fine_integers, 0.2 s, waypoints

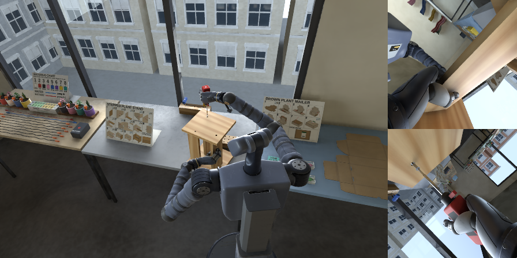R 687 158 1298, 98 20 -8, -22 94 -27, 0, tips 23 33 125, 21 47 113, 5 33 95, -8 32 94, -27 43 104. L 457 112 1002, 76 -60 24, 61 79 1, 11, tips 16 -33 124, 21 -59 126, 3 -60 125, -13 -59 121, -27 -59 108. Base. Camera -663 232 2225, 74 1 -67, -6 -100 -8
68678,15794,129752,-3932,16066,-579,0,2329,3330,12466,2058,4696,11259,544,3304,9458,-786,3204,9437,-2666,4336,10394,45691,11176,100155,4487,12675,-5517,1124,1562,-3320,12389,2102,-5920,12556,339,-5966,12525,-1261,-5942,12107,-2737,-5914,10849,0,0,0

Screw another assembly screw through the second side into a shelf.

68809,15772,128913,-3863,16168,-775,0,2018,5372,11933,1937,3288,10423,613,2600,7768,-586,2505,8465,-1676,3571,9833,45697,11255,100184,4402,12673,-5608,0,2363,-8227,9089,1916,-3016,11126,446,-4658,11923,-1165,-5038,11708,-2627,-5550,10737,1,1,0
